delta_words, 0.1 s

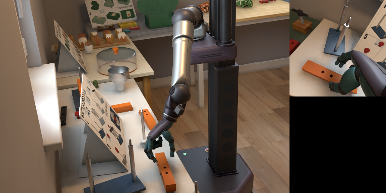R 4 829 1259, 15 95 -27, -98 12 -15, 51, tips 15 14 124, 24 80 125, 6 80 125, -10 40 66, -21 39 59. Base. Camera 1668, -3 42 91, 100 8 0

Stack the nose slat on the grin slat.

R right 3 down 36 near 2 tipaway 0 close 7t500505500i500497500m500496500r500500500l500500500 B500500500
